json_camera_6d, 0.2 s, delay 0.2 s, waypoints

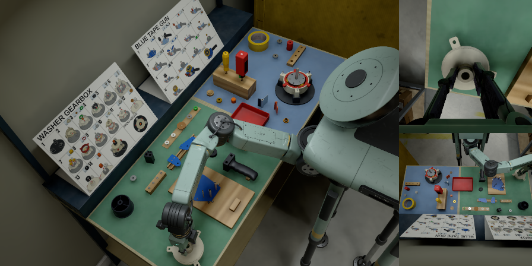R -44 384 1324, 10 59 80, 36 -77 53, 37. Base. Camera 1343, -10 -59 -80
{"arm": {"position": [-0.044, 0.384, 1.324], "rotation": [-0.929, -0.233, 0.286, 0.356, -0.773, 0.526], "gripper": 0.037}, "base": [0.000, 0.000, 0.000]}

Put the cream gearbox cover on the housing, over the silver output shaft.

{"arm": {"position": [-0.052, 0.336, 1.259], "rotation": [-0.927, -0.236, 0.291, 0.361, -0.772, 0.523], "gripper": 0.028}, "base": [0.000, 0.000, 0.000]}
